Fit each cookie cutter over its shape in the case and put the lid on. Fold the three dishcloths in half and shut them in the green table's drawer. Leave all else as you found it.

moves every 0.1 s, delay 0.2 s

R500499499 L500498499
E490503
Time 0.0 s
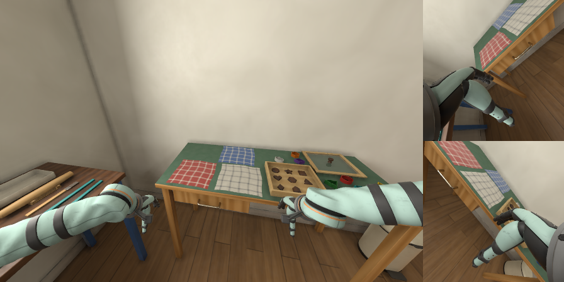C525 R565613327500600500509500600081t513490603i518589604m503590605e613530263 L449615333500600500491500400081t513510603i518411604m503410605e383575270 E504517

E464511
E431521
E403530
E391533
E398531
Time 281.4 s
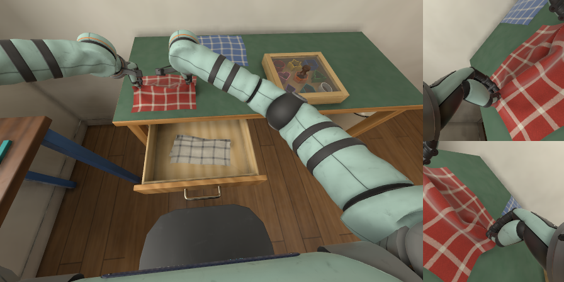C563 R484595359500600500494500600000t511541601i517539602m504546604e550566299 L438595356500600500506500400000t513464602i517452604m503452604e394528277 E495550

R501482499 L501482499
R501482498 L501481499
R501482498 L500482499
R501482499 L501482499
R502482498 L501481498
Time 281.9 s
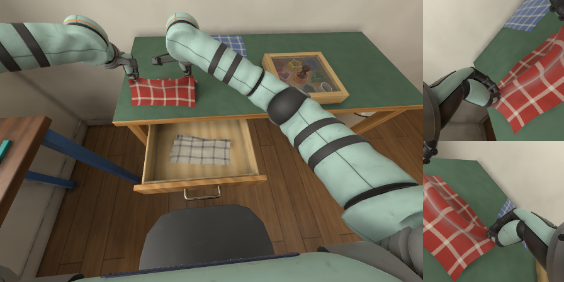C563 R484586359500600500494500600000t511541601i517539602m504546604e549562300 L438587356500600500506500400000t513464602i517452604m503452604e393524276 E495550

R502482498 L501482498
R501482498e499488503 L501482499
R501482498 L501482499e504491501
R502482499 L501482499
R502484499 L501483498
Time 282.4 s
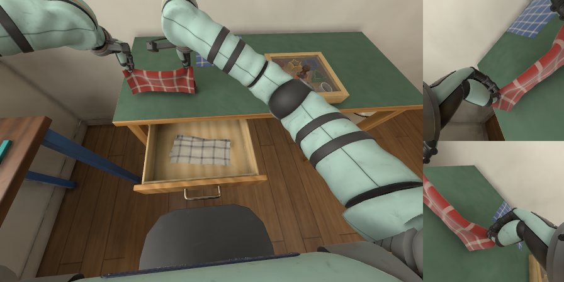C563 R484577359500600500494500600000t511541601i517539602m504546604e549556302 L438578356500600500506500400000t513464602i517452604m503452604e393519274 E495550

R501487498 L501486499
R501489498 L501489499
R501492499 L501492499
R502495499 L501495499
hold
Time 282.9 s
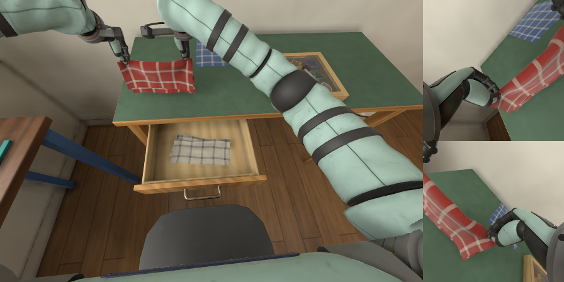C563 R484571359500600500494500600000t511541601i517539602m504546604e548553302 L438572356500600500506500400000t513464602i517452604m503452604e393517273 E495550

hold
hold
hold
hold
hold
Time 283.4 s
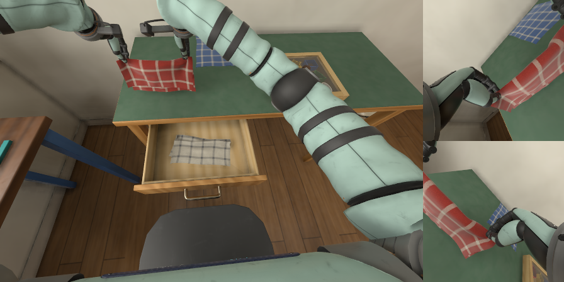C563 R484571359500600500494500600000t511541601i517539602m504546604e548553302 L437571356500600500506500400000t513464602i517452604m503452604e393517273 E495550

hold
hold
hold
R502498496 L503498496501500500500
R504497492 L505497492
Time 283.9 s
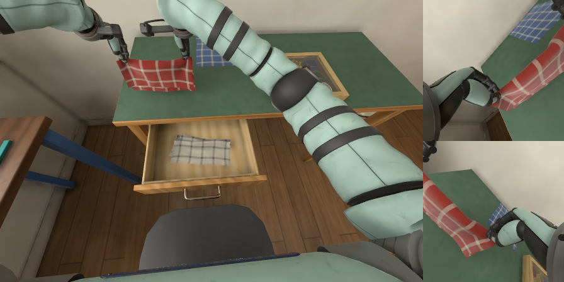C563 R484571359500600500494500600000t511541601i517539602m504546604e548553302 L437571356500600500506500400000t513464602i517452604m503452604e393517273 E495550

R507497489 L506496489
R509497486 L508496487
R510496483500499500500 L510497484
R511496481 L511497481
R514497479 L514496479
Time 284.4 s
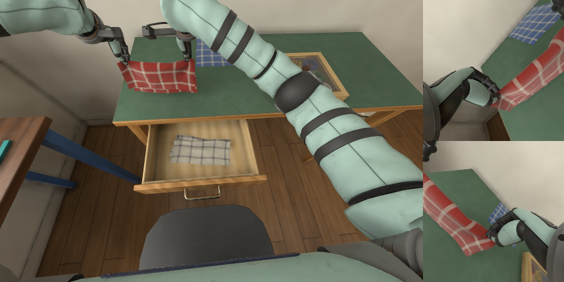C563 R487570353500600500494499600000t511541601i517539602m504546604e553556302 L441571350500600501506501400000t513464602i517452604m503452604e392515271 E495550

R517498478 L516497479
R518498479 L518498479500500501500
R519498479 L519498479
R519498479 L520499479
R519498479 L520499479
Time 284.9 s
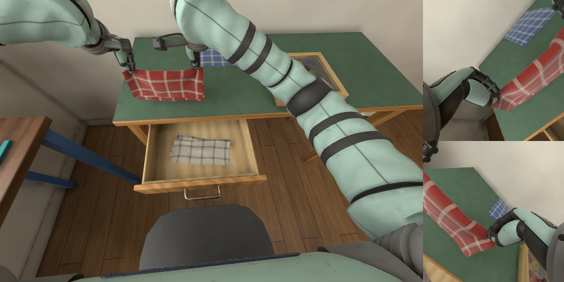C563 R496570341499600501493499600000t511541601i517539602m504546605e563559302 L449570339499600501506501400000t513464602i517452604m503452604e392512270 E495550

R519499478 L519498479
R519498478 L519498479
R519498479e526485499 L519499478
R519499479 L518499478
R517500477497500499500 L516501478498500499500e509493504
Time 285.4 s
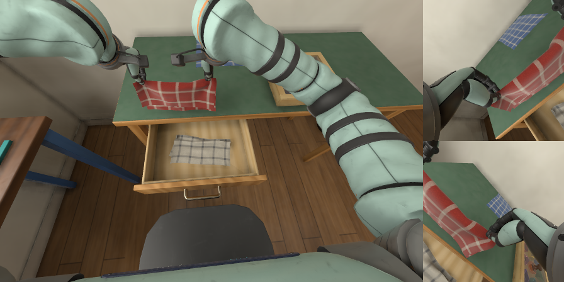C563 R505570331499600501493499600000t511541601i517539602m504546605e576555301 L458570328499600501506501400000t513464602i517452604m503452604e395509271 E495550

R514502476496500499500 L513503477497500499500
R512503476496500500500 L512504475496500500500
R511503475496500500500 L512504475496500500500
R511503475496500499500e511493497 L512504475496500500500
R511503476495501499500e510495497 L511504476496500500500
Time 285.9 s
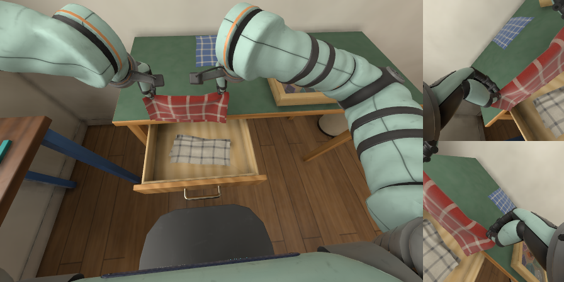C563 R512572318500600497493503600000t511541601i517539602m504546605e586549299 L466572315500600497506497400000t513464602i517452604m503452603e398505272 E495550

R510505476495501500500 L510505477496500500500
R508507478495500500500 L508507478496500499500
R505509481495500499500 L505510480496500499500
R502511482495500499500 L503512483495500500500
R501513483495500499500 L502513484495500500500
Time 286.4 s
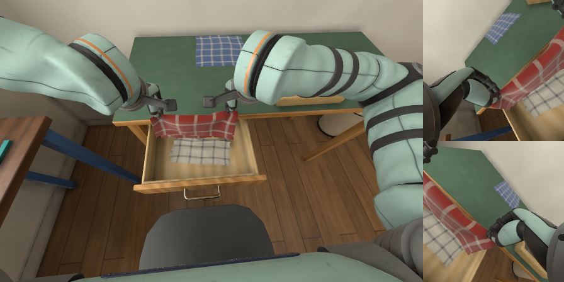C563 R517576305500599488494512599000t511541601i517539602m504546605e591546298 L470577302501599489506489401000t513464602i517452604m503452603e402504275 E495550

R501513484495500500500 L501513484495500499500
R501513483495500500500e500513499 L501513484495500499500
R501513483495500499500 L501513483495500500500
R502513484495500499500 L501513483495500500500
R502513485495500500500 L502513485495500500500
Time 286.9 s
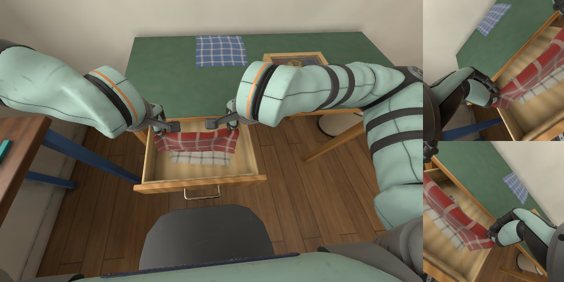C563 R518584296501598480494520598000t511541601i517539602m504546605e590550297 L471584294501598481506481402000t513464602i517452604m503452603e404507278 E495550

R501512488496500500500 L502513489
R500512492 L501513492498500500500
R500513493498500500500 L500513493498500499500
R500513493498500500500e501519495 L500512494498500499500
R500512493498500500500e501519495 L500512493498500500500
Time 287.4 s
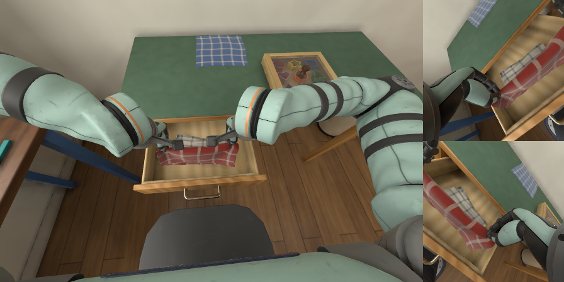C563 R518592290501596473494527596000t511541601i517539602m504546605e591555296 L472593287501597474506474404000t513464602i517452604m503452603e405512281 E495550

R501512494498500500500 L501513493498500500500
R501511494498500500500 L501511494498500500500
R500509495 L501509495
R500506496499500500500 L500506496499500500500
R500504496 L500504497
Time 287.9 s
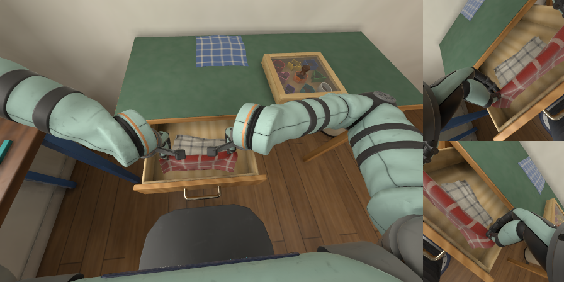C563 R518600287501595470494530595000t511541601i517539602m504546605e591563294 L472600284501596471506471405000t513464602i517452604m503452603e407517284 E495550

hold
hold
hold
L500499499
hold
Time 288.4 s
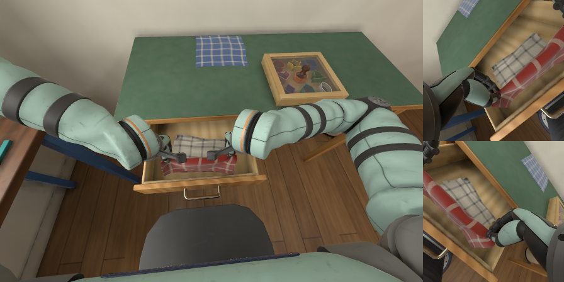C563 R518601286501595469494531595000t511541601i517539602m504546605e591564294 L472601284501595470506470405000t513464602i517452604m503452603e407518285 E495550

hold
hold
hold
hold
R499499499
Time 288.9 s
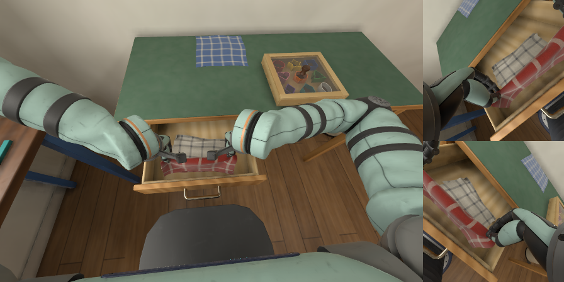C563 R518601286501595469494531595000t511541601i517539602m504546605e591564294 L472602284501595470506470405000t513464602i517452604m503452603e407518285 E495550

hold
hold
hold
hold
R500500500 L500500500
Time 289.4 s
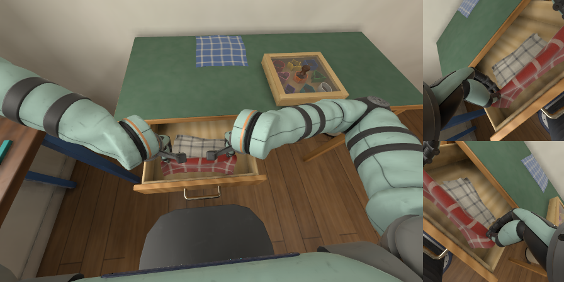C563 R518601286501595469494531595000t511541601i517539602m504546605e591564294 L472601284501595470506470405000t513464602i517452604m503452603e407518285 E495550

R500502501 L500502500
R500504501 L500503501
R500504501501500499500 L500503501501500499500
R499503501 L499503501
R499503502501500500500 L499504501
R500503502e501512495 L500503501
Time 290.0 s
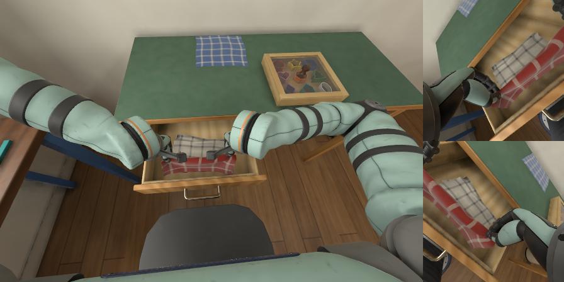C563 R518604287502595470494530595000t511541601i517539602m504546605e591566293 L472604285502595470506470405000t513464602i517452604m503452603e407520285 E495550

R500503501 L500503501
R500504501501500500500 L500503501501500500500
R499504502 L500503502
R499503502501500500500 L500503502501500500500
R500502503502500500500 L500502503
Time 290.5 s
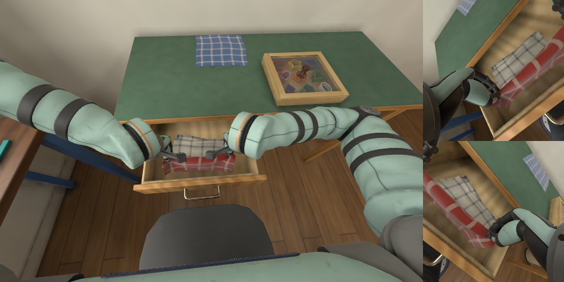C563 R518606289502596471494529595000t511541601i517539602m504546605e591570291 L471606286502596471506471404000t513464602i517452604m503452603e407523286 E495550

R500502503m500490495 L500502503502500500500
R500502503501500500500 L500502503
R500502503 L500503503501500500500
R499502503501500500500 L500503503501500500500
R499502503502500500500 L499502503
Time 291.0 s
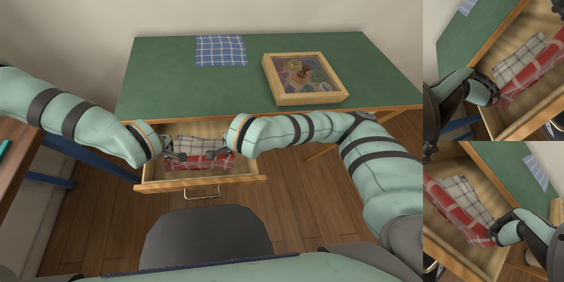C563 R518608291502596473494527596000t510541601i517539602m502546605e591573290 L471608288502596473506473404000t513464602i517452604m503452603e407525286 E495550

R500502502 L499502503501500500500
R500502502501500501500 L500502503502500500500
R500502503502500501500 L500502503
R500503503 L500503502501500500500
R499503503501500500500 L500503502501500500500
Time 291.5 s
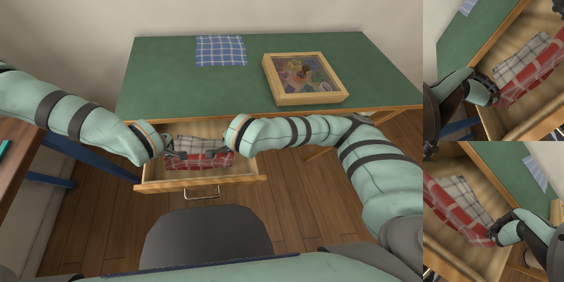C563 R518610293502597475494525597000t510541601i517539602m502546605e592576288 L471610290502597475506475403000t513464602i517452604m503452603e406526286 E495550

R499502503 L499502503502500500500
R500502502502500500500 L499502503
R500502502 L500502503501500500500
R499502503501500500500e499508495 L500502503502500500500
R499502503501500500500 L500502503
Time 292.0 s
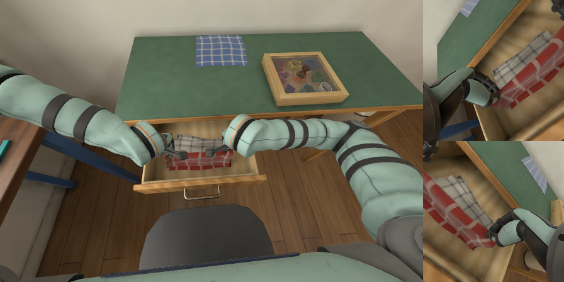C563 R518612295502597477494523597000t510541601i517539602m502546605e592578286 L471612292502597477506477403000t513464602i517452604m503452603e406528287 E495550

R500502503502500500500 L500503503501500501500
R500502503502500500500 L500503503502500501500
R500502503502500500500 L500502503
R500502502 L500502502501500500500
R499502502502500500500 L500502502502500500500
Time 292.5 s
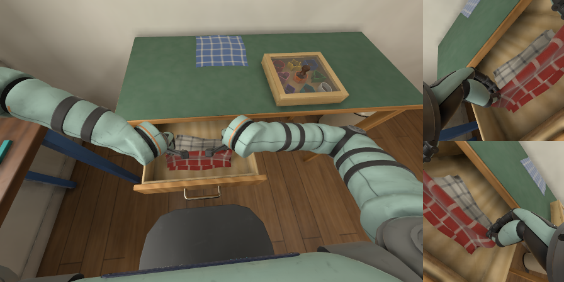C563 R517615298502598479494521598000t510541601i517539602m502546605e592581285 L471615295501598480506480402000t513464602i517452604m503452603e407531287 E495550

R499502503 L500502503
R500503503501500500500 L500502503501500500500
R500502503502500501500 L499503503502500500500
R500502502 L499503503
R500502502502500500500 L500502503502500500500
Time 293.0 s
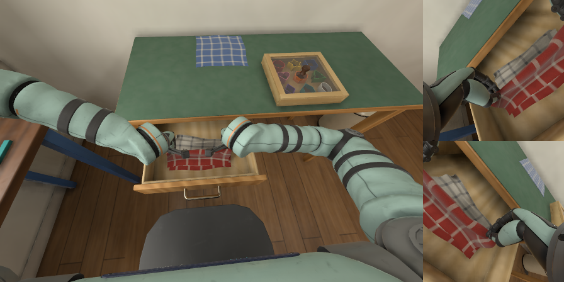C563 R517617300502598482494518598000t510541601i517539602m502546605e592583283 L471617297501598482506482402000t513464602i517452604m503452603e407533288 E495550

R499502503 L500502502
R499502503501500500500 L500502502501500500500
R500502503502500500500 L500502503502500500500
R500502503502500500500 L500503503
R500502503502500500500 L500503503502500500500
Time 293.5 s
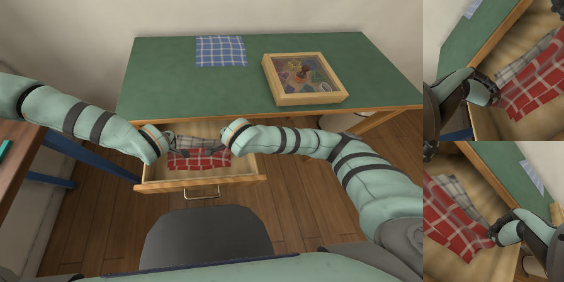C563 R517619302501599485494515599000t510541601i517539602m502546605e592585282 L471619299501599485506485401000t513464602i517452604m503452603e407535288 E495550

R500503502 L500502503
R499503502502500500500 L499502503501500500500
R499502503 L499502503502500500500
R500502503501500500500 L500502503
R500502503502500501500 L500503503502500500500
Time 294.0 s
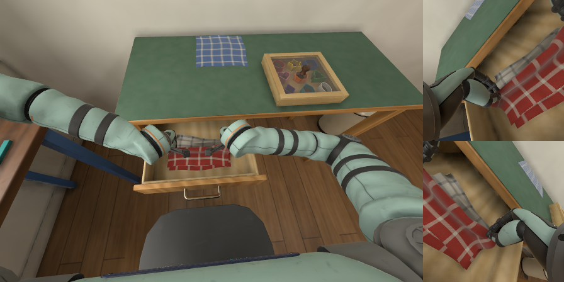C563 R517621304501599488494512599000t510541601i517539602m502546605e592586281 L470621302501599488506487401000t513464602i517452604m503452603e407537288 E495550

R500502503 L500503503
R500502503502500500500 L500502502502500500500
R500503502 L500502502
R500503502502500500500 L499502503502500501500
R500502503 L500502503
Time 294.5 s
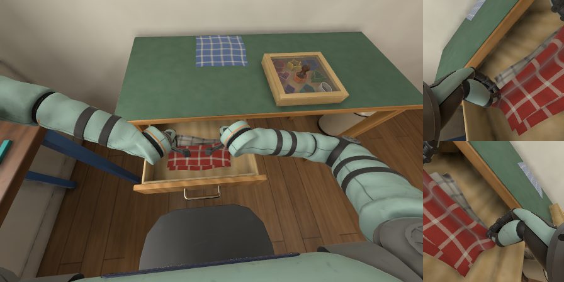C563 R517623307501600491494509599000t510541601i517539602m502546605e592587280 L470623304501600491506491401000t513464602i517452604m503452603e407539288 E495550

R499502503502500500500 L500503503502500500500
R499502503502500500500 L500503503
R500502502502500500500 L500502502502500500500
R500503502 L500502502
R500503503502500501500 L500503503502500500500
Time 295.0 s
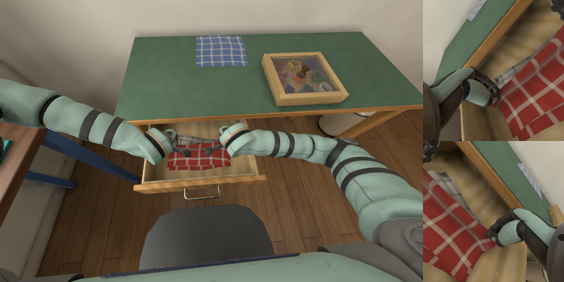C563 R517625309501600494494506600000t510541601i517539602m502546605e592588280 L470626306501600494506494400000t513464602i517452604m503452603e408541288 E495550

R500502503 L500503503
R500502502501500500500 L500502502502500500500
R500502502502500500500 L499502502e503501501
R500503503502500500500 L499502503502500500500
R499503503502500500500 L500502503
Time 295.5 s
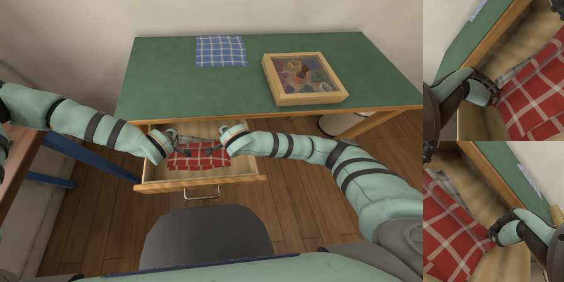C563 R517628311500600496494504600000t510541601i517539602m502546605e592588279 L470628308501600497506497400000t513464602i517452604m503452603e408543289 E495550

R499502503502500500500 L500503503501500500500
R500502503502500500500 L500503503502500500500
R500502502 L500502502
R500502503502500500500 L500502502502500500500
R499502503 L500502503
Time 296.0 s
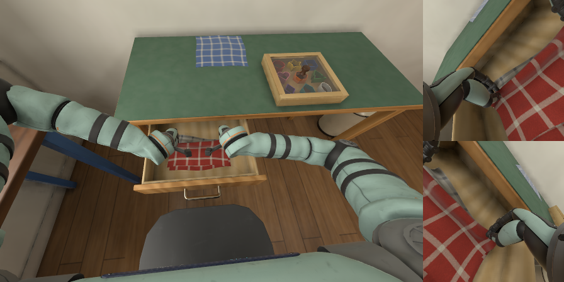C563 R517630313501600500494501600000t510541601i517538602m502546605e592589279 L470630310501600500506500400000t513464602i517452604m503452603e409545289 E495550

R499502502502500501500 L499503503502500500500
R500502503 L499503503
R500503503501500500500 L500502503
R500502503501500500500 L500502503501500501500
R500502503502500500500 L500502503502500501500
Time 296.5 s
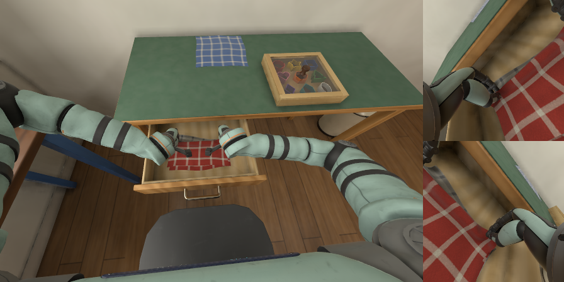C563 R516632316500600502494498600000t510541601i517538602m502546605e592589278 L470632313501600502506502400000t513464602i517452604m503452603e409547289 E495550

R500502503 L500502503
R499502503501500500500 L500502503501500500500
R499502503 L500502502502500500500
R500501502501500500500 L500501501
L500500500
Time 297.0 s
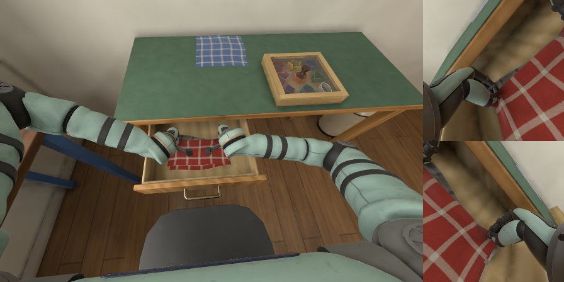C563 R516634318500600504494496600000t510541601i517538602m502546605e591589278 L470634315500600504506504400000t513464602i517452604m503452603e410549289 E495550

R500499499 L500499500
hold
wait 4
L499499499
hold
hold
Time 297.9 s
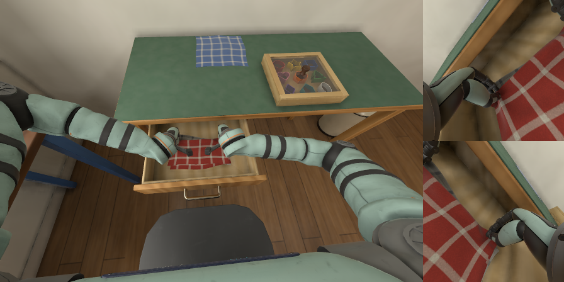C563 R516635318500600505494495600000t510541601i517538602m502546605e591589278 L469635315500600505506505400000t513464602i517452604m503452603e410550289 E495550

hold
Rt505515492i500493496m502493496 Lt501494497i500506498m501500500
Rt504500500i500505501m501502499 Lt500504500i501498500m500495501
Rt502481503i500517503m501512500 Lt500515502i501489501m500489501
Rt501476504i499521503m500514500 Lt499519503i501486502m500487502
Rt502474503m500513500 Li500489501m500491501
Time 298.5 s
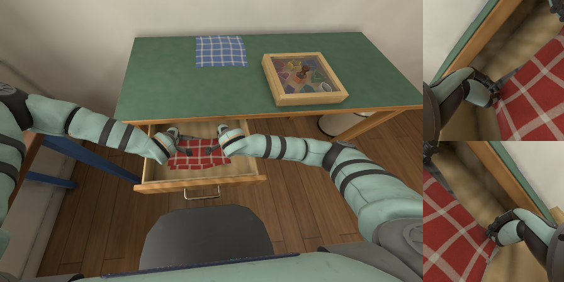C563 R516635318500600505494495600004t512534602i519548604m503553605e591589278 L469635315500600505506505400014t513472603i518446605m504445604e410550289 E495550

Rt500487501i499509501m500506501
Rt500496500
hold
hold
hold
hold
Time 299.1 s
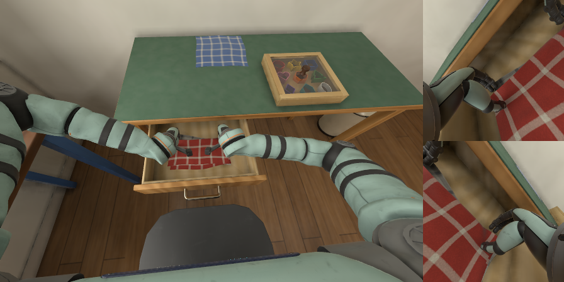C563 R516635318500600505494495600032t513517604i517561606m503562606e591589278 L469635315500600505506505400033t512483605i518438605m504438605e410550289 E495550

hold
R500497499 L500497499
R500495499 L500495499
R500493499 L500493500
R500492500 L500492500
R500490500 L500490499
R500488499 L500488499e500490501
R500485496502500500500 L500485497502500500500e500490501
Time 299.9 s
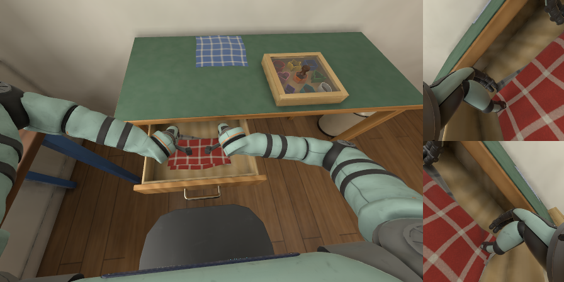C563 R516632318500600505494495600032t513517604i517561606m503562606e592589279 L469632315500600505506505400033t512483605i518438605m504438605e409547289 E495550

R501482494505500501500 L500482493504500500500
R501481492506500501500 L501480492505500500500
R501479492505500501500t500498500i500503500m500502500 L501479492505499501500t500501500i500499500m500499500
R500475493t500493500i500507500m500507500e499496504 L501475493502499501500
R500471495498500499500e496493508 L501471495498500500500i500499500m500499500
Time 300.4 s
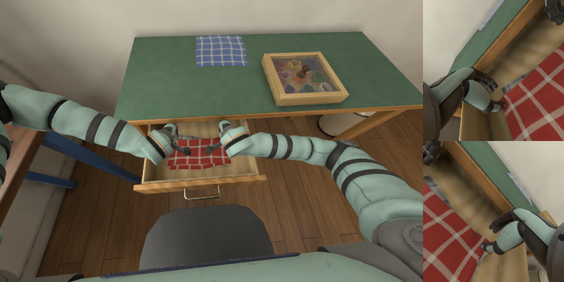C563 R516622316499599513494487599033t513517604i517562606m504562606e593589278 L470622313500599512507512401033t512483605i518438605m504438605e408543288 E495550

R500468497496500499500e494492510 L500469497496500499500
R501468498495500499500t500499500m500500499e494491511 L499468498495500500500t501502500i500498500m500498500
R504469502495500499500t500494500i500506499m500505499e497488512 L498469502495500500500
R506471507496500500500t500492500i500508500m500507500e500483512 L497471506496500500500
R507475509496500500500e502482510 L497475507496500500500t500501500
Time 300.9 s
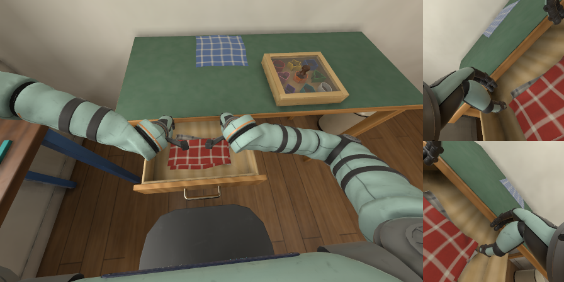C563 R517607314499600507493493600045t513510604i518568606m503568605e591584283 L469607311500600507507507400036t513485605i518436605m504436605e405529286 E495550

R506478507497501499500 L497478507496500500500
R504483505498500499500t500499500 L498483505
R503488503498500500500 L499488503499500499500
R502493501 L499493502
hold
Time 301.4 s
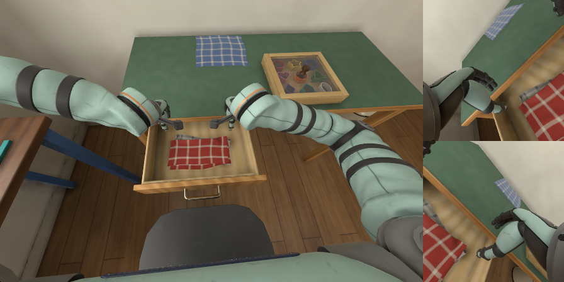C563 R520596318500600501493499600060t513503604i518576606m503575605e592576288 L468596315500600501507501400038t513486605i518435605m504435605e402521282 E495550

R500498499
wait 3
Rt514508501i501508498m500504500
Rt536526496i502519495m500514500
Rt546547482i504535484m500537493
Rt532561467i503531483m500543485
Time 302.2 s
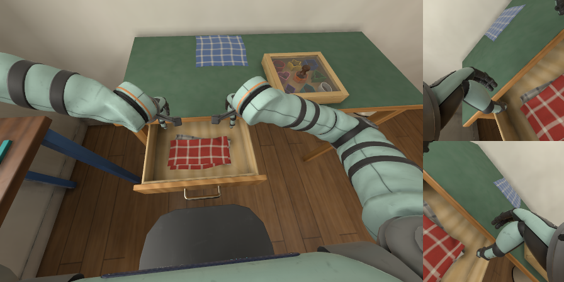C563 R520595318500600500494500600059t529511605i518584604m503581606e593575288 L468595315501600500507500400038t513486605i518435605m504435605e401520282 E495550

Rt498562461i503522484m500532484
Rt485542472i501511489
Rt486519487i501506493m500508493
Rt492506496m500505495
R500499500t496502500
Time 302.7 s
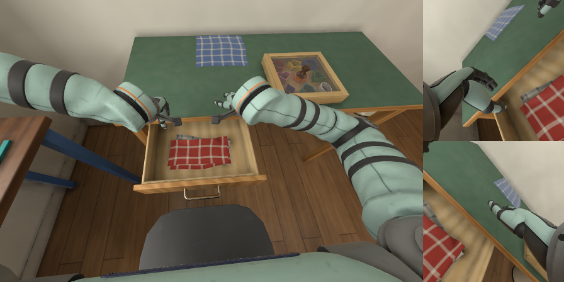C563 R520595318500600500494500600024t552584563i522618584m503625590e593575288 L468595315501600500507500400038t513486605i518435605m504435605e401520282 E495550

R500499505
R500500512501500499500
R500500519501500498500
R500501526502500498500t501500500 L500498499
R500501533503500498500
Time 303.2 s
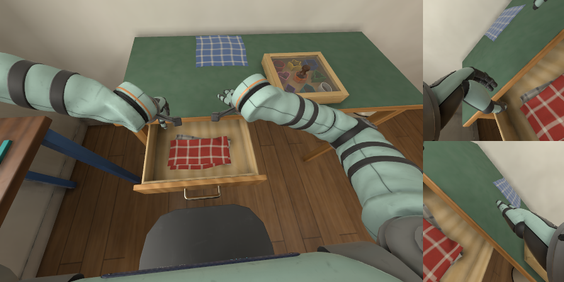C563 R520596323501600501494499600024t547587562i522620581m503629586e591576288 L468595315501600500507500400038t513486605i518435605m504435605e401520282 E495550

R500501538503500498500
R500502540503500498500
R500502540503500498500t499500500
R500503538503500497500
R500504536503500497500
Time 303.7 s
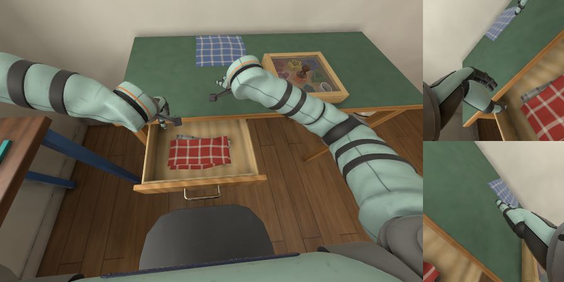C563 R521598345506600504494496600025t548587562i522620581m503629586e586575291 L468595315501600500507500400038t513486605i518435605m504435605e401520282 E495550

R500505535504500498500
R500506535504500498500t498501500
R500506534503500497500
R500506534503500497500t501500500
R500506534504500498500t501500500
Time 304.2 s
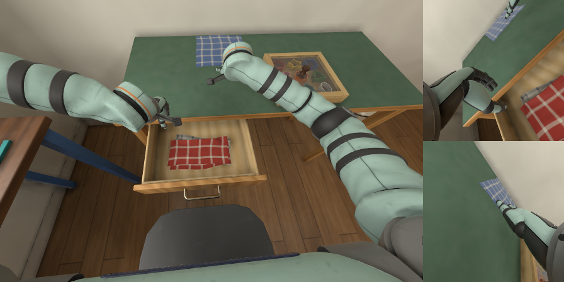C563 R521602366512599507494493600024t546588562i522620581m503629586e578571295 L468595315501600500507500400038t513486605i518435605m504435605e401520281 E495550

R500506533504500498500
R500507526
R500508519
R500509517t501499500
R500509516
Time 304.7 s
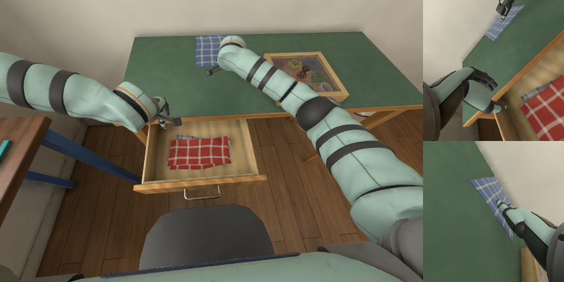C563 R522606381515598510493491599024t547587562i522620581m503629586e568568299 L468595315501600500507500400038t513486605i518435605m504435605e402520281 E495550

R499507511501500500500t499500500
R499506506t499500500
R500504502
R501503500
R501502498
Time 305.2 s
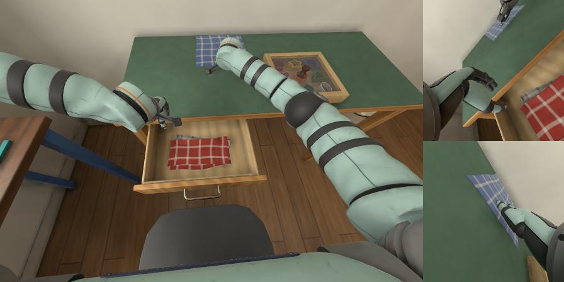C563 R522612388515598511493490599025t546587562i522620581m503629586e561566300 L468595315501600500507500400038t513486605i518435605m504435605e402520281 E495550

R500500498
hold
hold
hold
hold
